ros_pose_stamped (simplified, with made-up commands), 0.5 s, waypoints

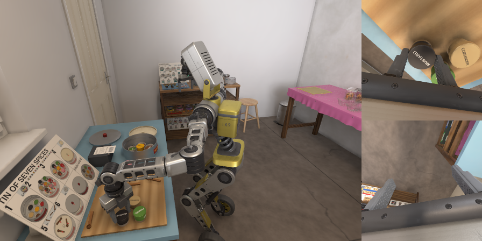R 330 -340 1077, 0 0 -100, 53 85 0, 110. L 232 647 854, 0 0 -100, -34 -94 0, 50. Base. Camera -204 1027 1508, 36 -83 -43, -92 -38 -4
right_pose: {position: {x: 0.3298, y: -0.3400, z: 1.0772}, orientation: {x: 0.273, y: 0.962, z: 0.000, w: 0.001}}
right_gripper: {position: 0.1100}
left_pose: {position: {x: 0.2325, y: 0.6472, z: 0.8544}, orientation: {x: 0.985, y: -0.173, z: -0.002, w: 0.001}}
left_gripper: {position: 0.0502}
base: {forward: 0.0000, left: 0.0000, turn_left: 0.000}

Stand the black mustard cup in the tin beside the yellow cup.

right_pose: {position: {x: 0.3292, y: -0.3403, z: 1.0768}, orientation: {x: 0.271, y: 0.963, z: 0.000, w: 0.002}}
left_pose: {position: {x: 0.2607, y: 0.6048, z: 0.9244}, orientation: {x: 0.970, y: -0.242, z: -0.001, w: 0.000}}
left_gripper: {position: 0.0349}
base: {forward: 0.0003, left: 0.0000, turn_left: 0.000}
